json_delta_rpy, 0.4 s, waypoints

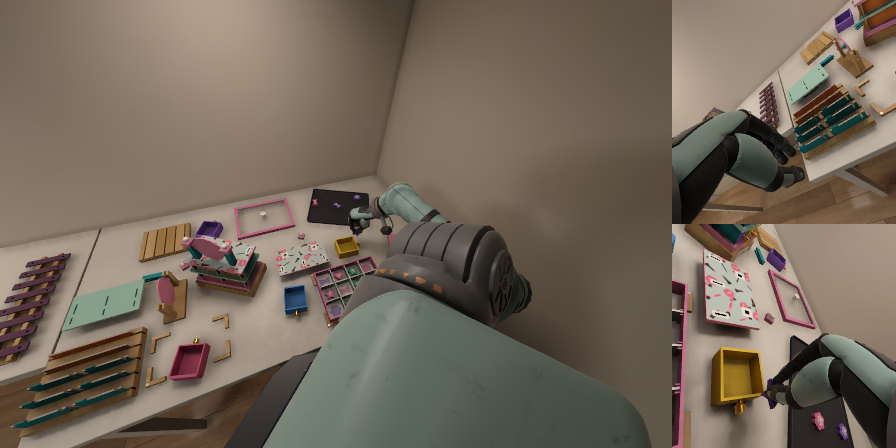R 227 -520 83, 0 0 -100, 100 7 0, 0, tips 13 32 105, 14 47 105, 5 37 54. L 423 238 195, 0 0 -100, -93 38 0, 14, tips 13 -26 105, 17 -52 106, 3 -52 106. Base. Head -59 46. Camera 64 -70 637, 31 -59 -75, -85 -52 5

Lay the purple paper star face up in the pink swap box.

{"right": {"position": {"x": -72.5, "y": 89.1, "z": -0.5}, "rotation": {"roll": 0.1, "pitch": 0.2, "yaw": 25.4}, "thumb": {"thumb_x": 0.0, "thumb_y": 7.1, "thumb_z": -2.4}, "index": {"index_x": 1.0, "index_y": -6.7, "index_z": -1.9}, "middle": {"middle_x": -0.1, "middle_y": 0.0, "middle_z": -0.2}}, "left": {"thumb": {"thumb_x": 0.0, "thumb_y": 0.2, "thumb_z": 0.0}, "index": {"index_x": 0.0, "index_y": -0.7, "index_z": 0.0}}, "head": {"pan": 0.1, "tilt": 0.0}}
